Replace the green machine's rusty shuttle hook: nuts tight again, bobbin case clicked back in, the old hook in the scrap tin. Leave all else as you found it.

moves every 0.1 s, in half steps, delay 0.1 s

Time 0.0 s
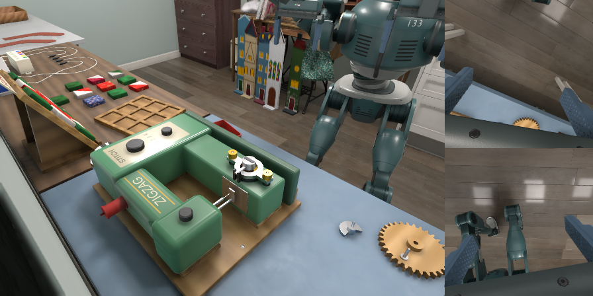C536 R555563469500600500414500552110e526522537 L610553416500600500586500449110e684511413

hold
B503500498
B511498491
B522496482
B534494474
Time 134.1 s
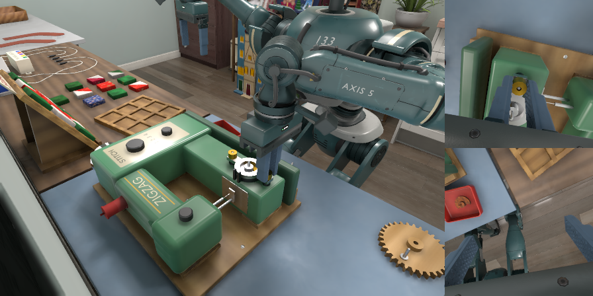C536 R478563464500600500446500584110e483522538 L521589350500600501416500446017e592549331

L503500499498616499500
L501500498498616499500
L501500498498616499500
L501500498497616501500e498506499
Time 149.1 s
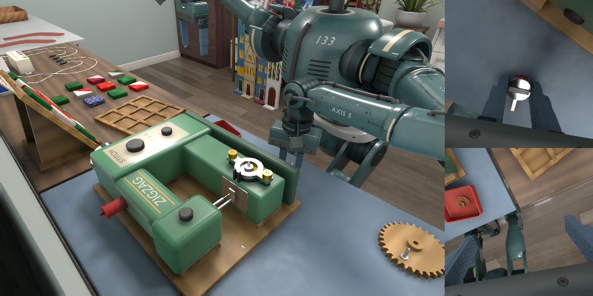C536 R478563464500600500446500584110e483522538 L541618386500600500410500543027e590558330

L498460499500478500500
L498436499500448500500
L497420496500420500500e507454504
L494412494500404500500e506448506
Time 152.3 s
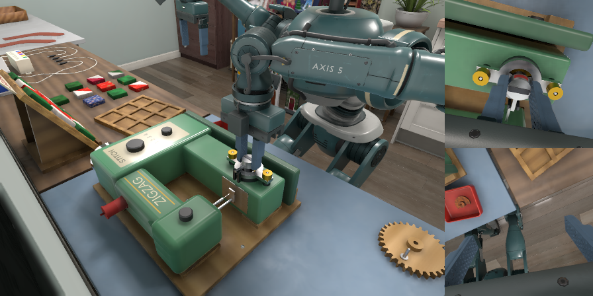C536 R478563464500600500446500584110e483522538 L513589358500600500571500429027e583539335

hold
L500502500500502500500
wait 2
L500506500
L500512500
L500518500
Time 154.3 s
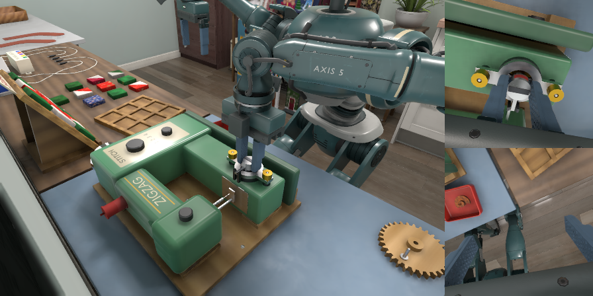C536 R479563464500600499446500584110e483522538 L513589358499600499570500429027e584539334

L500550500
L500554500e499512497
hold
R496502495 L497504496501500498500
hold
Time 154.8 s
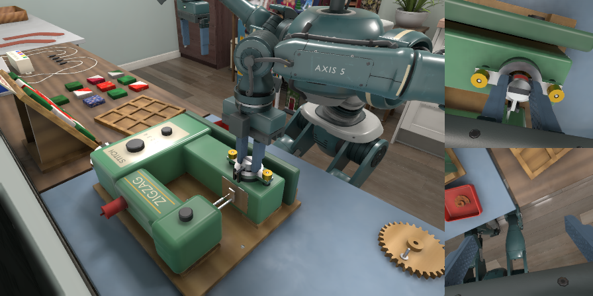C536 R479563464500600499446500584110e483522538 L513589358498600498570500429027e584538335

hold
hold
hold
L495500497
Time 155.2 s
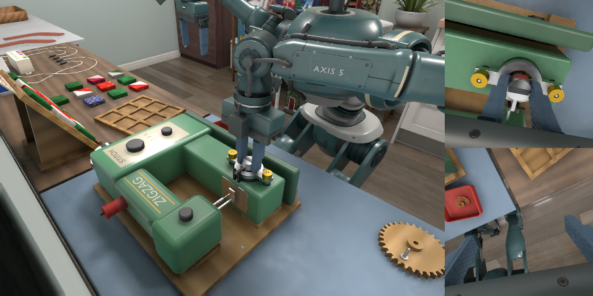C536 R478563464500600500446500584110e483522538 L513589358499600499570500429027e584539335

L495500497501500498500
hold
hold
hold
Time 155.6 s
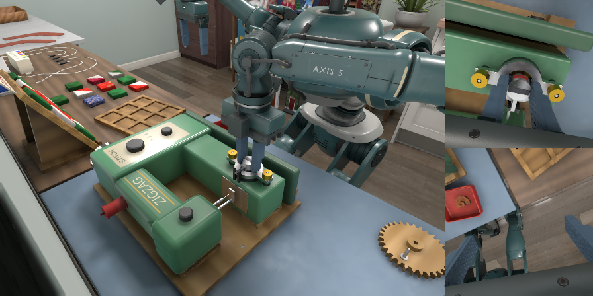C536 R478563464500600500446500584110e483522538 L513589358500600500570500429027e584539335

L497502496500500500515
hold
hold
hold
L500498500
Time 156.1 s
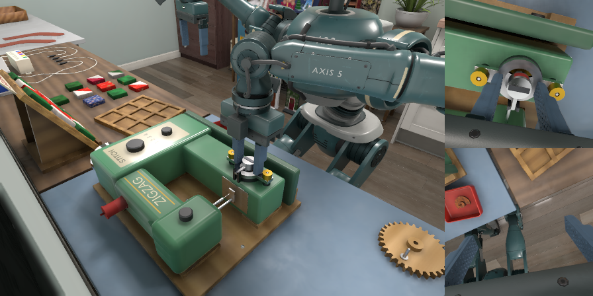C536 R478563464500600500446500584110e483522538 L512589357500600500570500429042e583539335

L500486500
L499468502
L499450502
L502436501
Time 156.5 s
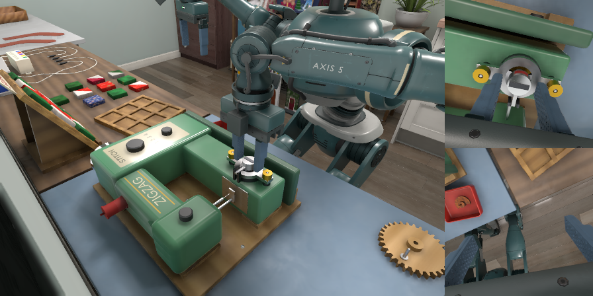C536 R478563464500600500446500584110e483522538 L512585357500600500570500429042e583537335

L507430504
L510432508
L509446509
L506460506
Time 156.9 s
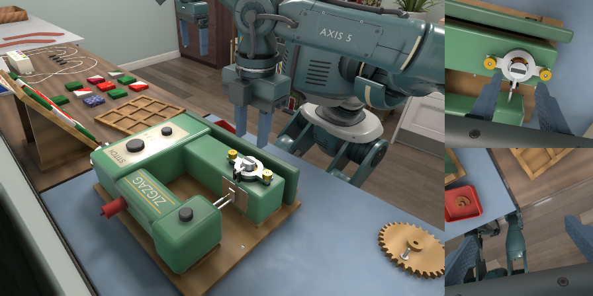C536 R478563464500600500446500584110e483522538 L514571358499600500570500429042e583532337

L503480502
hold
hold
hold
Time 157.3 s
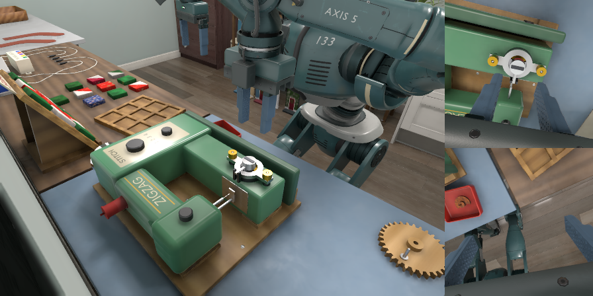C536 R478563464500600500446500584110e483522538 L514567359500600500570500429042e583531338

hold
hold
L498502499
hold
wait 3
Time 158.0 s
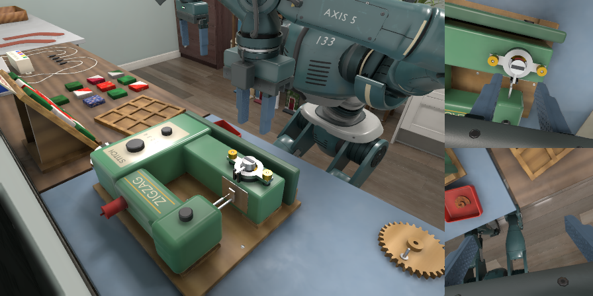C536 R478563464500600500446500584110e483522538 L514567359500600500570500429042e583531338

hold
hold
hold
hold
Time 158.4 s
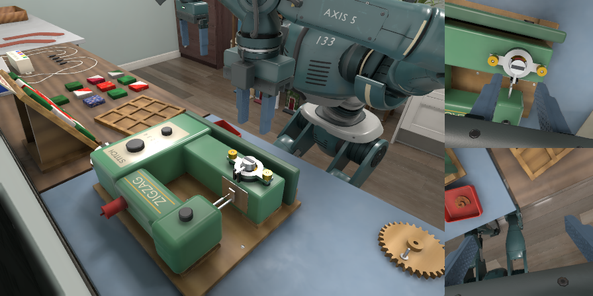C536 R478563464500600500446500584110e483522538 L514567359500600500570500429042e583531338

hold
